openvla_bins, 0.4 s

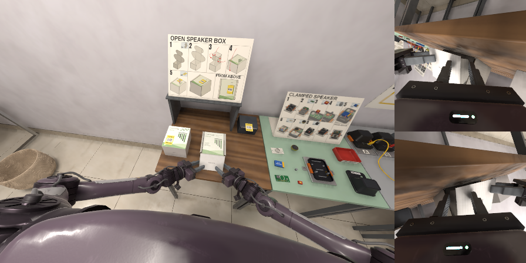R 134 201 740, -49 -31 82, -87 18 -45, 47. L 16 190 751, 76 -13 64, -63 -40 67, 37. Base. Head 10 52. Camera 745, 0 -62 -79

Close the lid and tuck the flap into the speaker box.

128 128 130 127 126 127 107 128 128 130 128 131 130 84 128 128 128 128 128
